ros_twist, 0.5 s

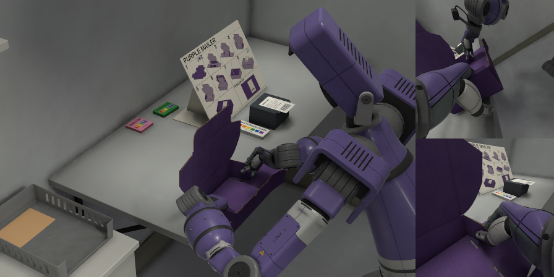R 489 -123 36, 52 22 -82, 50 -86 8, 0, tips 26 43 122, 20 54 126, 4 51 124, -12 45 120. L 432 137 20, 1 -16 -99, -9 98 -16, 39, tips 14 -21 124, 21 -74 126, 4 -75 126, -13 -77 122. Base. Camera -322 1396 1273, 45 -71 -54, -85 -53 0

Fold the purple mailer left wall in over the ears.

right_twist: {linear: {x: 0.000, y: 0.000, z: 0.000}, angular: {x: 0.00, y: 0.00, z: 0.00}}
right_gripper: {position: 0.000}
right_thumb: {thumb_x: 0.000, thumb_y: 0.000, thumb_z: 0.000}
right_index: {index_x: 0.000, index_y: 0.000, index_z: 0.000}
right_middle: {middle_x: 0.000, middle_y: 0.000, middle_z: 0.000}
right_ring: {ring_x: 0.000, ring_y: 0.000, ring_z: 0.000}
left_twist: {linear: {x: 0.025, y: -0.011, z: 0.010}, angular: {x: 0.05, y: 0.00, z: -0.08}}
left_gripper: {position: 0.043}
left_thumb: {thumb_x: 0.001, thumb_y: 0.008, thumb_z: 0.000}
left_index: {index_x: 0.000, index_y: -0.006, index_z: 0.000}
left_middle: {middle_x: 0.000, middle_y: -0.007, middle_z: -0.001}
left_ring: {ring_x: 0.001, ring_y: -0.007, ring_z: 0.000}
cmd_vel: {linear: {x: 0.000, y: 0.000}, angular: {z: 0.000}}
